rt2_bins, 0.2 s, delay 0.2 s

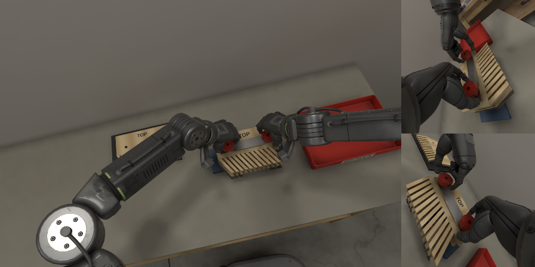R 537 -61 121, -2 -1 -100, 87 50 -2, 26, tips 13 13 104, 12 67 105, 5 36 61, -8 34 54, -19 33 48. L 537 59 123, 0 1 -100, -32 95 1, 26, tips 13 -13 105, 13 -66 105, 5 -36 60, -8 -34 53, -18 -34 47. Base. Camera 253 107 814, 44 3 -90, -17 -98 -11

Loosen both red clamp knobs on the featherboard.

0 128 127 128 128 127 90 193 129 134 127 129 122 127 128 128 128 128 128 128 128 128 128 129 128 128 127 129 89 191 128 126 128 127 130 128 128 128 128 128 128 128 128 128 128 128 128 128
